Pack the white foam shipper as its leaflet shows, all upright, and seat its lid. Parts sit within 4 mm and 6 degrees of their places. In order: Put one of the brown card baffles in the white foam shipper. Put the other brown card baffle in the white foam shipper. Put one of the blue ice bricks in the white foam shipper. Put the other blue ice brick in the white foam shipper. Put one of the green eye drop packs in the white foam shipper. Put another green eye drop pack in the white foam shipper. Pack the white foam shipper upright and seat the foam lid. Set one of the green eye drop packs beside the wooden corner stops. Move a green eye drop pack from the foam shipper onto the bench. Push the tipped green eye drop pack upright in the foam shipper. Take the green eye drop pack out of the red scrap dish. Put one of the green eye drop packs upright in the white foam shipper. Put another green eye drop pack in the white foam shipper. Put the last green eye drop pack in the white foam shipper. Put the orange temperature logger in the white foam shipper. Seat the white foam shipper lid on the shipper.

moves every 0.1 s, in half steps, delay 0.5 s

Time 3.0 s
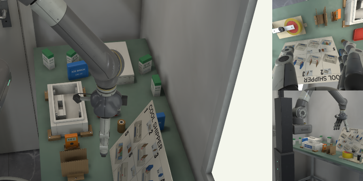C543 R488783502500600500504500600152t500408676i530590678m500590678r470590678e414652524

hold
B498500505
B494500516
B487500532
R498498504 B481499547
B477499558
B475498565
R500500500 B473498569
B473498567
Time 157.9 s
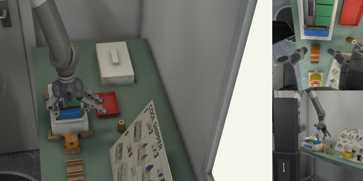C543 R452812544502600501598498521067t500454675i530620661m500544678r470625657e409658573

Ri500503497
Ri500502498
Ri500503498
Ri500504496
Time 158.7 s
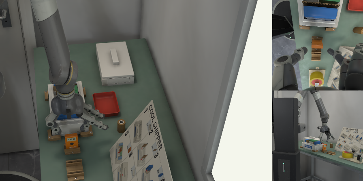C543 R453818532503600501598497521067t500454675i530622660m500544678r470625657e419662565

hold
R500510500t500501500m500498499
R498520501t500507500i500497503m500488498r500498501
R500532500500502500500t500503501i500499500m500497500r500500499
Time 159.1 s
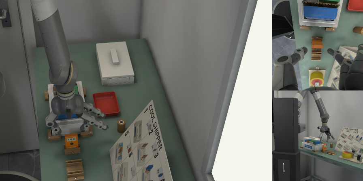C543 R453818532503600501598497521067t500454675i530625657m500544678r470625657e418662565

R501540502t500507500i500498501m500490499r500499500
R500536500t500501501i500501499m500502501r500502498e533522492
R500524500i500503497e521516496
Rt500499500i500503497e510506493
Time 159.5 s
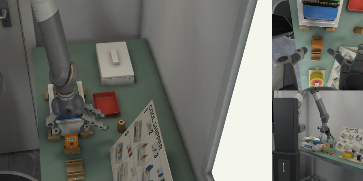C543 R453819532503600501598497521065t500454675i530625657m500543678r470624657e419662565

R498502501i500505496
Ri500503497m500501500
hold
Rt500504500i500504496m500495500
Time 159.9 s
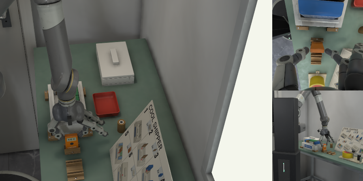C543 R453827532502600501598498520054t500459676i530620661m500536678r470624657e426667563

Rt500505500
Rt500505500m500495500
Rt500505500m500495500
Rt500505500m500495500
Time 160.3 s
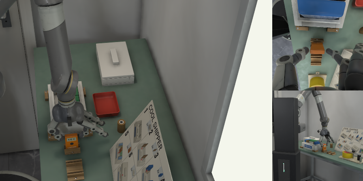C543 R453828532503600501598497520057t500459676i530620661m500539678r470624657e428668562

Rt500501500m500495500
Rt500502499i500504497m500496499r500499502
Rt500503499i500501499m500495498r500497503
R500498500t500505499i500499501m500495498r500494505
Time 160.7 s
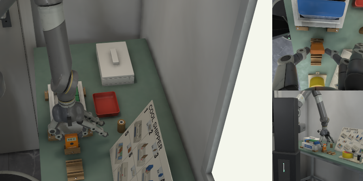C543 R453828532503600501598497520048t500463676i530620661m500534678r470624657e427667562

R500488500i500496503m500495499r500493506
R500474500i500495504r500492506
R500448500r500492506
R500426500i500496503
R496412512
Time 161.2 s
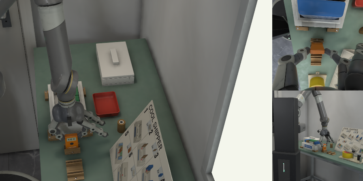C543 R453828532503600501598497520045t500464676i530621660m500532678r470623659e427667562

R490410525498504501500e402450512
R487430535499520503500i500498501r500499501e414462511
R486456540499536503500
R487476547498546501500i500498501r500499501
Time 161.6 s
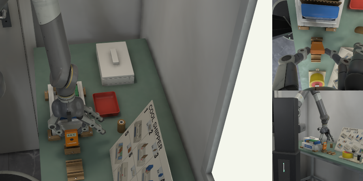C543 R454819532503600501598497520044t500465676i530616664m500532678r470613666e422664565

R485484550500552500500i500498501
R482492550501552502500
R483496547501552502500i500499501r500501499
R484500549500552500500
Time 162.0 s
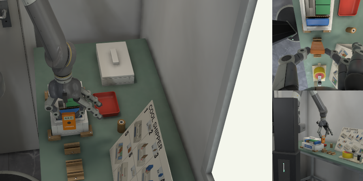C543 R451802538503600501599497510044t500465676i530613666m500532678r470612667e402653567

R482500550500552500500e466516558
R482500550500552500500r500499500e466520561
R484500549500552500500
R484500549501552502500
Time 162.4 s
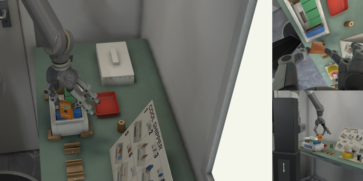C543 R448799549503600499596497471044t500465676i530611667m500532678r470611668e392652575

R484500549501552502500
R484500549500550500500
R482500550500550500500
R485502546502548499500
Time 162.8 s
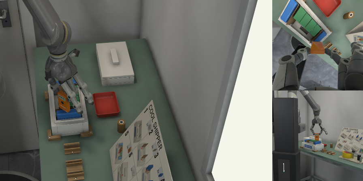C543 R444799560502600498576497435044t500465676i530611668m500532678r470611668e385655587

R486504540502544499500
R488510529501526502500
R493514519501510502500
R498510508
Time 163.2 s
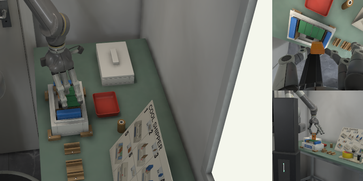C543 R441799571501600497545497411044t500465676i530611668m500532678r470610668e376661600

R499502503
hold
hold
R502510499498498501500
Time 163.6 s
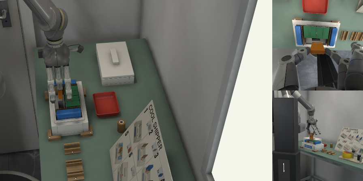C543 R438801579500600497520497402044t500465676i530611668m500532678r470610668e368667609

R502522499498498504500
R500536500
R500546500
R500548500
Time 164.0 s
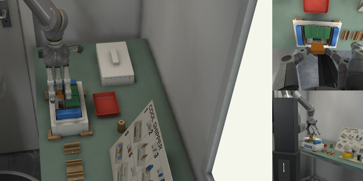C543 R438801579500600497520497402044t500465676i530611668m500532678r470610668e368668610

R501544502
R500540500e524530522
R500538500e522528519
R500536500
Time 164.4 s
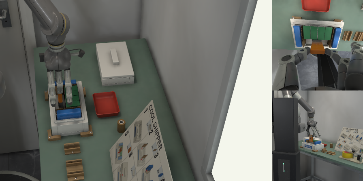C543 R438808579498600496521497402044t500465676i530611668m500532678r470610668e372671612

R499532498
R499526498
R500520500
R500510500
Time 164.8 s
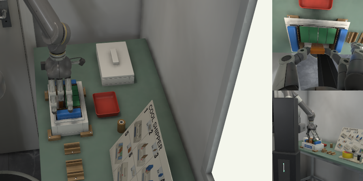C543 R438818579498600496521497402044t500465676i530611668m500532678r470610668e379677617

hold
hold
Rt500501500m500497500
R500498500t500499500m500501500
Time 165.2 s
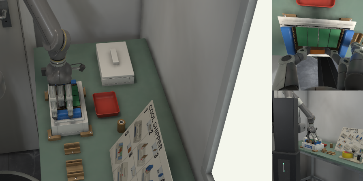C543 R438824579498600496521497402044t500465676i530611668m500532678r470610668e384682620

Rt500498500m500502500
R500496500t500497500m500503500
R500486500t500496500m500504500
R501472502t500495500i500504497m500506500r500504497
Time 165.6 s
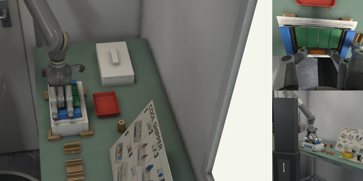C543 R438825579499600496521497402044t500465676i530611668m500532678r470610668e385683620

R504454507i500509494m500504500r500509494
R512444518500498500500i500511492r500510493
R530456545500480500500i500509493r500509494
R546474570498460501500i500505495r500506495
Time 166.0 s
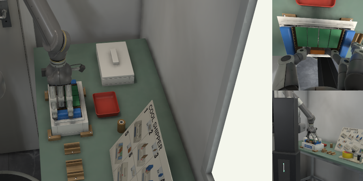C543 R438824579499600496521497402049t500463676i530611668m500535679r470610668e385682620

R556488585498450501500i500503497
R558498589500446500500i500503497r500502498e513516513
R558500589502446499500i500503497e520518513
R559500590502446499500e525516510
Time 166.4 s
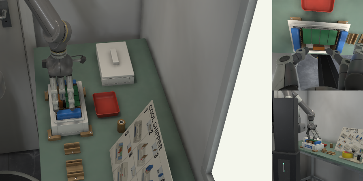C543 R440814582499600497523497403057t500459676i530620661m500539679r470619661e378676616

R559500590502446499500i500503497e529518507
R559500590502446499500i500503497e533520507
R559498590503446498500e536520507
R558500589504446499500i500503497e540524507
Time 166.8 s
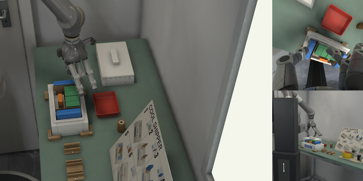C543 R452812601500600496558496419057t500458676i530621660m500539679r470624658e378677618

R558500589503446501500i500503497
R558500589502446499500i500503497
R559500590503446498500i500503497
R557504587503448498500i500503497
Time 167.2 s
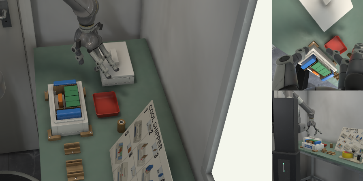C543 R465812621502600496586496449057t500458676i530619662m500539679r470624657e384682620

R553518577502458499500i500504496
R543532565503472501500
R526534540504486499500i500506495
R512528514503496498500
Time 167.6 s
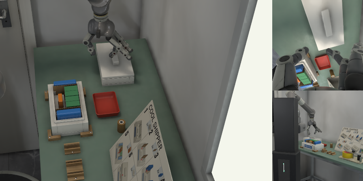C543 R478812641503600498599497489057t500458676i530617664m500539679r470624657e394689622

R501516502
Ri500505496
Ri500505496
Ri500505496
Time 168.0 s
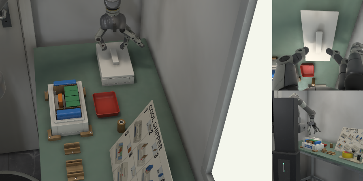C543 R489817657503600500598498518058t500458676i530615665m500539679r470624657e405700623

Ri500504496
hold
R500506500t500505500m500494500
R502514499
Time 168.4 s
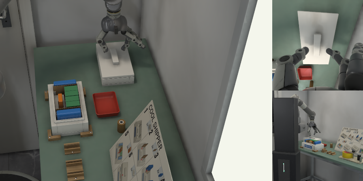C543 R489820658503600501598497518058t500458676i530619662m500539679r470624657e407703624

R501526497t500505500m500494500
R499538498t500501500m500499500e507526510
R500542500t500507498i500498502m500489497r500498502e504528509
R501532502t500503500i500501500m500498500r500501500
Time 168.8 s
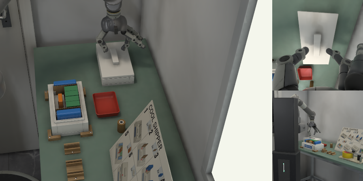C543 R489820658504600501598496518057t500458676i530624658m500539679r470624657e407703624

R502518499t500506499i500498502m500491498r500499501
R499506498t500500501i500501499m500504501r500501499
hold
Rr500504497
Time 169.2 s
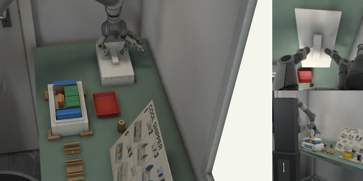C543 R489826657503600501598497518047t500463676i530624657m500533678r470624657e408706625

hold
R500502500t500505500m500495500r500502498
Rm500495500
Rm500495500
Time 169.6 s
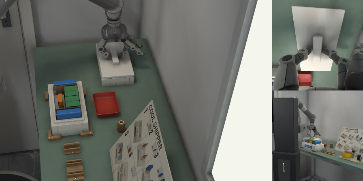C543 R490830657503600501598496518037t500467675i530622660m500528677r470622659e409709625

Rt500505500m500495500
Rm500495500
Rt500505500m500501500
Rt500505500m500501500
